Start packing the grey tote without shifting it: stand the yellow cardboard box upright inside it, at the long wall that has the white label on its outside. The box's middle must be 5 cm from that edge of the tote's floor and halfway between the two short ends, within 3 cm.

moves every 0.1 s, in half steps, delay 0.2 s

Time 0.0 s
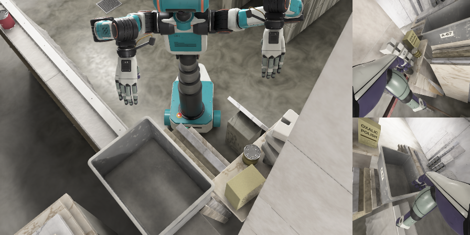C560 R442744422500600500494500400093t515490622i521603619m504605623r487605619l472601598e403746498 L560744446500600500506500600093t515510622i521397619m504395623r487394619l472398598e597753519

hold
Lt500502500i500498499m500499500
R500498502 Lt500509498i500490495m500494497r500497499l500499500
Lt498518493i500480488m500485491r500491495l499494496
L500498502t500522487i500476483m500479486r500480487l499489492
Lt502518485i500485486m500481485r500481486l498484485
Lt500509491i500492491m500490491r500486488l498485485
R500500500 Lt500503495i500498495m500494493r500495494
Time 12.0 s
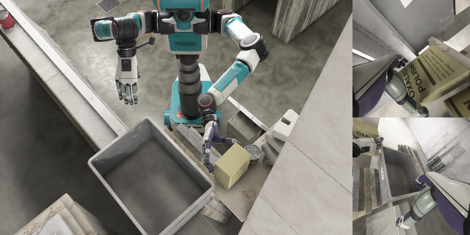C560 R442744422500600500494500400093t515490622i521603619m504605623r487605619l472601598e403746498 L521772364571500429571500571093t515522616i521381609m504380613r487378608l471385588e556762479

Lr500502501
L498496506t499503499r500503502
L496496514
L489494524
L479490530
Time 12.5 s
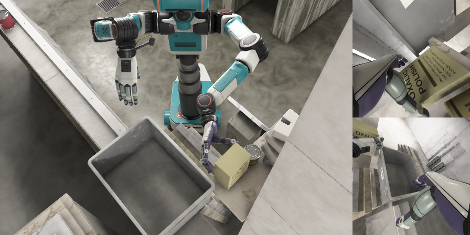C560 R442744422500600500494500400093t515490622i521603619m504605623r487605619l472601598e402746498 L520772364570500429571500570093t515526615i521380608m504379612r487378608l471384587e556762478

L479492524
L488496512
R500498500
hold
hold
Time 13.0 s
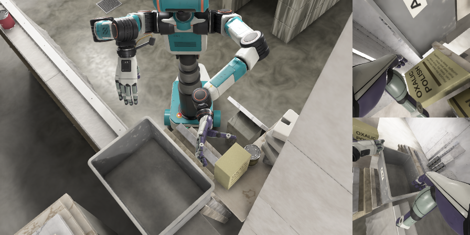C560 R442744422500600500494500400093t515490622i521603619m504605623r487605619l472601598e402746498 L517770370570500429571500570093t515527614i521380608m504379612r487379609l471384587e556760479

hold
hold
L500496502
hold
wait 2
R500498502
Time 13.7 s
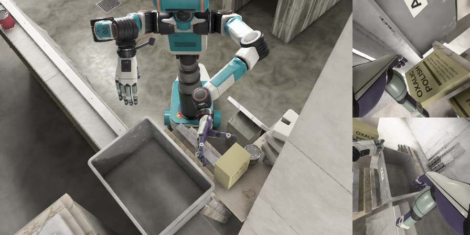C560 R442744422500600500494500400093t515490622i521603619m504605623r487605619l472601598e403746498 L517770370571500429571500571093t515527614i521380608m504379612r487379609l471384587e556760480

R500492502 L500492502e504504498
R500482504e502486500 L500482502e510512494
R500472504e502476502 L502470502e512510492
R500462504e504466502 L502462502e510500494
R500454502e508460504 L500452502498500500500e506492494
R500446502e514454504 L500446502e504490496
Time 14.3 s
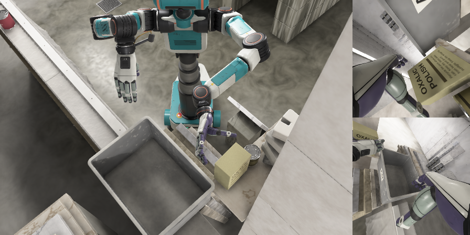C560 R442739422500600500494500400093t515490622i521603619m504605623r487605619l472601598e403743498 L517765370571500429571500571093t515527614i521380608m504379612r487379609l471384587e558761479

R500450500e512456504 L500450502e502486496
R502456500e506458504 L500456502e500480498
R500458500e502460504 L500458500e498478498
R500454502e504458504 L500456500e498476498
R500454502e504456504 L500454502e498476498
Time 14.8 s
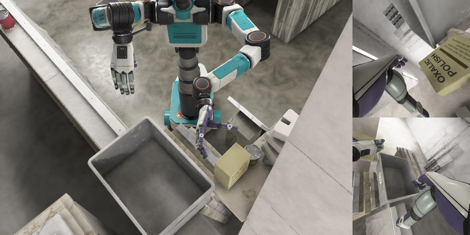C560 R442726422500600500494500400093t515490622i521603619m504605623r487605619l472601598e406731499 L517752370571500429571501571093t515527614i521380608m504379612r487379609l471384587e559757478

R500456500e504456504 L500456502e498474498
R500456500e504458504 L500458500e496474498
R500456500e504458502 L500456500e496474498
R500456500e502458502 L500456500e496474498
R500454502e502456502 L500454502e496474498
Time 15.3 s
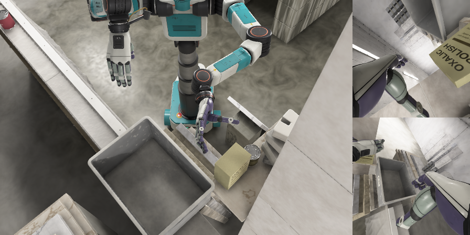C560 R442714422500600500494500400093t515490622i521603619m504605623r487605619l472601598e407719500 L517740370571500429571501571093t515527614i521380608m504379612r487379609l471384587e558750477

R500458502e500458502 L498456502e496472498
R500458500e502458502 L498458500e496474498
R500458500e502458502 L500458500e496476498
R500458500e502458502 L502458500e496476498
R500458500e502460502 L502460502e494478498
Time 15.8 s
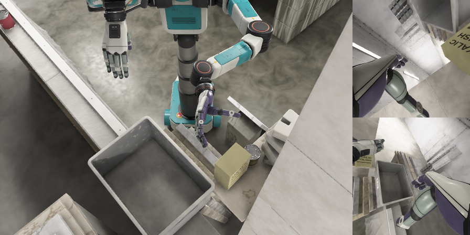C560 R442702422500600500494500400093t515490622i521603619m504605623r487605619l472601598e408707500 L516728370570500429571501570093t515527614i521380608m504379612r487379609l471384587e557743477

R500460502e500460502 L500460502e494482496
R500466502e494464500 L500466500e494486496
R500476500e490472498 L500476500e494494496
R500486500 L500488500e492506494
R500496500 Le494514496
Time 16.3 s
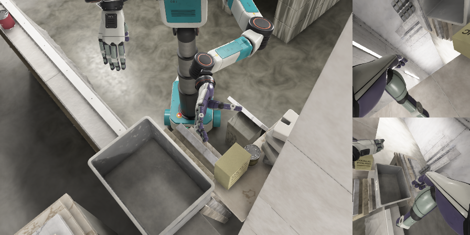C560 R442692422500600500494500400093t515490622i521603619m504605623r487605619l472601598e408696501 L517718370571500429571501571093t515527614i521380608m504379612r487379609l471384587e556738476

hold
hold
L500496504500500500500
hold
L502502500500498502500t500495502i500503503m500503503r500502502l501504503
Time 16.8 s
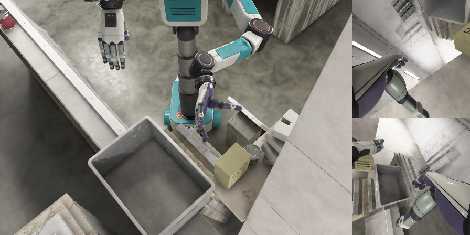C560 R442692422500600500494500400093t515490622i521603619m504605623r487605619l472601598e408694501 L517718369571500429571501571093t515527614i521380608m504379612r487379609l471384587e555739476

L506510498500496508500t500491503i500507505m500506505r500506505l501507506
L506514500500494514500t500489505i500510507m500509507r500509506l500509507
L506514500500492520500t500491504i500511507m500511507r500511507l500509507
L506512500501488526500t500495502i500507504m500506503r500506503l500505504
L508510498501486532500t500498500i500506503m500506503r500505503l500504503
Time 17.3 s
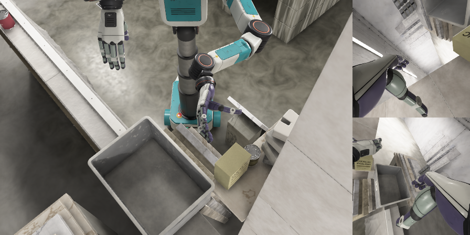C560 R442692422500600500494500400093t515490622i521603619m504605623r487605619l472601598e408694501 L518720369573505432568506573093t515518618i521388614m504387619r487386614l472392594e554741475

L506510498501486534500t500498501i500504502r500504502l500503502
L506510498501486534500t500497502i500501501m500501500
L506510498501486534500t500492501i500507502m500505501r500502501
L508510498499484536500t500499500i500501500m500501500l500499499
L508510498499486534500t500499500i500501500m500499500l499500500
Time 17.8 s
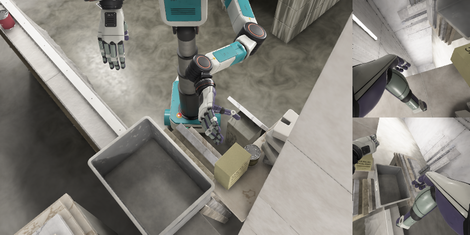C560 R442692422500600500494500400093t515490622i521603619m504605623r487605619l472601598e408694501 L520724369576529441554523581093t515512621i521396619m504394622r488394619l472398598e549742474

L508510500501486534500t500485503i500506502m500503501l500500501
L508510500501486534500t500502500i500498499m499500500l500499500
L508510498501486534500t500504500i500497499l500501501e484492496
L508510498501486534500m500498500l500501500e486490498
L508510498501484534500
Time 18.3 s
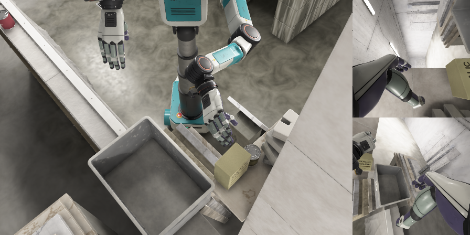C560 R442691422500600500494500400093t515490622i521603619m504605623r487605619l472601598e408694501 L522729368569554452532537587092t515505623i521399620m504396623r488394619l472398598e543743473

L510512498501484534500
L510512498499486534500
L510510498499486534500
L510512498501486534500
L510510498501486534500
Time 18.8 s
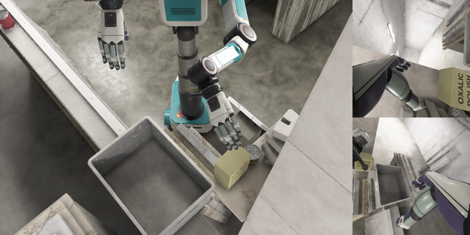C560 R442692422500600500494500400093t515490622i521603619m504605623r487605619l472601598e407694501 L524733368554575461506543590093t515510622i521396619m504395623r488394619l472399599e539741473

L510512498501486534500
L510512498501486534500
L510512498501484534500
L510512498499484534500
L510512498499486534500
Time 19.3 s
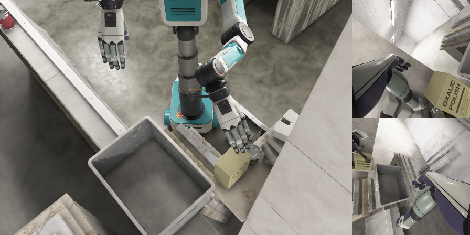C560 R442692422500600500494500400093t515490622i521603619m504605623r487605619l472601598e407694501 L526737367532589468480539590093t515510622i521396619m504395623r488394619l472399599e537739473

L512514498501486534500
L512514498501486536500
L510514498501486534500
L510514498501486534500
L508514498499486534500
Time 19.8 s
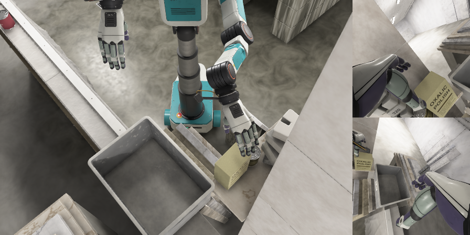C560 R442691422500600500494500400093t515490622i521603619m504605623r487605619l472601598e407694501 L528741366505596471456528585093t515510622i521396619m504395623r488394619l472399599e536738473

L510516498501484534500
L512516498501484534500
L510514498501486534500
L510516496501486532500
L508516496499488528500
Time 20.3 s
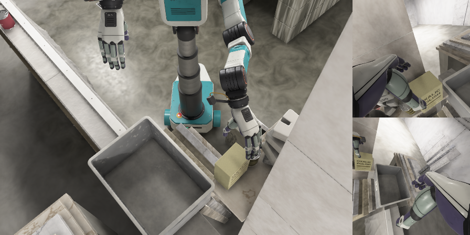C560 R442691422500600500494500400093t515490622i521603619m504605623r487605619l472601598e407694501 L529746365478593471438510578093t515510622i521396619m504395623r488394619l472399599e538739473

L508518496498492522500
L510522496500494514500
L506518496
L502508498500498502500
hold
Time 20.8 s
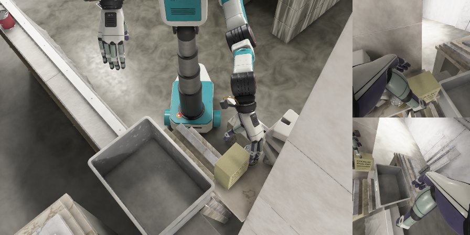C560 R442692422500600500494500400093t515490622i521603619m504605623r487605619l472601598e407694501 L531751363462587469431496572093t515510622i521396619m504395623r488394619l472399599e540741473

L500496502500500500500
L502500502
L502500500
hold
L498498502
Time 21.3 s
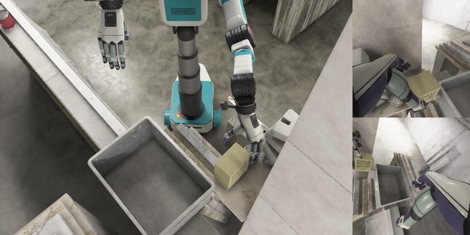C560 R442692422500600500494500400093t515490622i521603619m504605623r487605619l472601598e408694501 L531752363462587469431495572093t515510622i521396619m504395623r488394619l472399599e540741473

L496512498
R498498502 L494530492
L490544488
L488550488
L488544490
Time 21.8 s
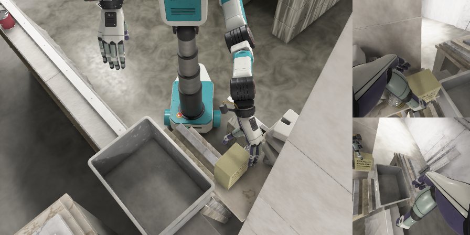C560 R442691422500600500494500400093t515490622i521603619m504605623r487605619l472601598e407694501 L530756362461587469431495572093t515510622i521396619m504395623r488394619l472399599e539742473

R500500502 L492534492
L494518496
L498510498
hold
hold
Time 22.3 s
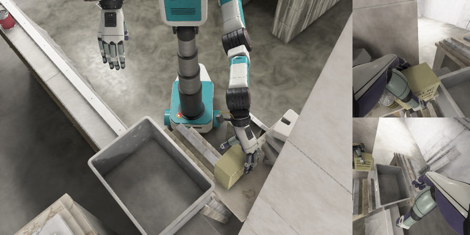C560 R442692422500600500494500400093t515490622i521603619m504605623r487605619l472601598e407694501 L527765360462587469431495572093t515510622i521396619m504395623r488394619l472399599e537746472

L500498502
hold
hold
hold
hold
Lt500497500i500502501m500503500r500504500l500502501
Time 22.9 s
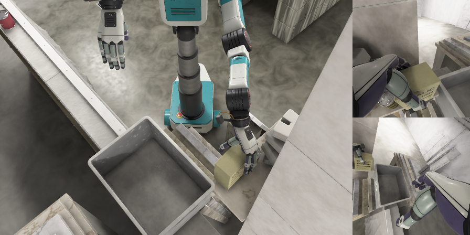C560 R442692422500600500494500400093t515490622i521603619m504605623r487605619l472601598e407694501 L528766359462587469431496572093t515510622i521396619m504395623r488394619l472399599e537746472

Lt500495500i500503501m500505500r500506500l500503502
L500498502l500502501
Lt500497500i500502501m500504500r500505500
R500498502 L498498502t500497500m500504500r500505500l500502501
R498500498 L496500498t500497500m500504500r500505500l500503502
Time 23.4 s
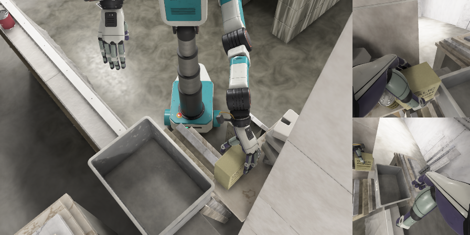C560 R442692422500600500494500400093t515490622i521603619m504605623r487605619l472601598e407694501 L528766360462587468431495572091t515505622i521399620m504399623r488400619l472401600e537746473

L498500498t500497500i500502501m500504500r500505500
Lt500497500i500504501m500504500r500505500l500503501
R500498502 Lt500497500i500504501m500505500r500505500l500503502
R502498502 L502498504t500497500i500503501m500504500r500505500
Lt500497500m500505500r500505500l500501500
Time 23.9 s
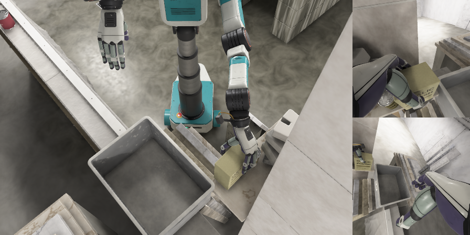C560 R442692422500600500494500400093t515490622i521603619m504605623r487605619l472601598e407694501 L527766359462587469431495572081t515501622i521403621m504406623r488408619l472405602e536745473

Lt500497500i500502501m500505500r500505500l500502501
Lt500497500i500504501m500505500r500505500l500504501
L500498500t500496500i500505501m500505500r499500500l500504502
Lt500496500i500505501m500505500l500502501
Lt500501500i500504501m500499500r500499500
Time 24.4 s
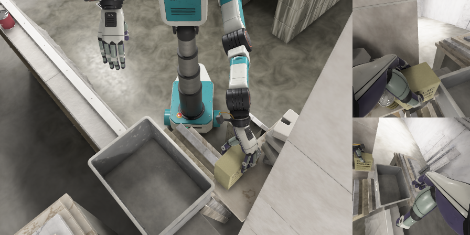C560 R442692422500600500494500400093t515490622i521603619m504605623r487605619l472601598e407694501 L528766359462587469431496572071t515497622i521407622m504413623r488414619l472409604e537746472

Lt500500499m499500500r500501500l500499500
Lt501481499i500511501m500506499r501503500l501501500
Lt502461493i499520500m500512498r500505500l501502501
Lt504449486i499528499m500516497r500508500
Li499525499l499500500
Lt504449484i500526498m501517497r501508500l500503501
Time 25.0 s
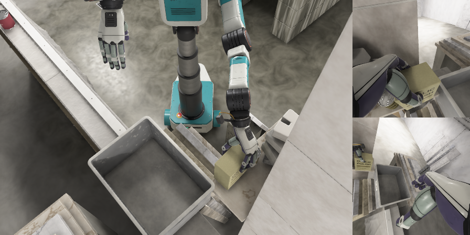C560 R442691422500600500494500400093t515490622i521603619m504605623r487605619l472601598e407694501 L528766359461587469431495572066t515495622i521414623m504415623r488414619l472410604e537745472

hold
hold
hold
L500494500
L500486502
L500478502
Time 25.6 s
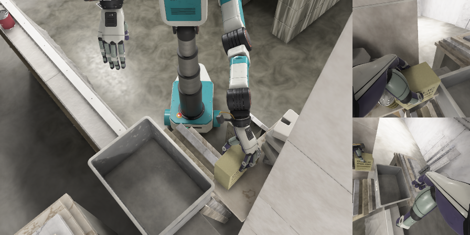C560 R442691422500600500494500400093t515490622i521603619m504605623r487605619l472601598e407694501 L528766360461587469431495572064t516494623i521415623m504415623r488415619l472412605e537745472

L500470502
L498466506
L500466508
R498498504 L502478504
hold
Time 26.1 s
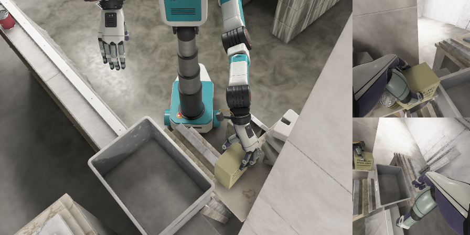C560 R442692422500600500494500400093t515490622i521603619m504605623r487605619l472601598e408694501 L527761360462587469431495572064t516494623i521414623m504415623r488415620l472412605e536743472

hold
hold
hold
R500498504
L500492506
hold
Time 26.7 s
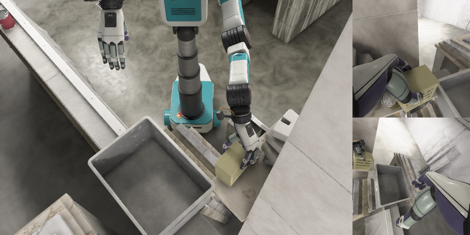C560 R442692422500600500494500400093t515490622i521603619m504605623r487605619l472601598e407694501 L528760360462587469431495572064t515493623i521414623m504415623r488415620l472412605e536742473

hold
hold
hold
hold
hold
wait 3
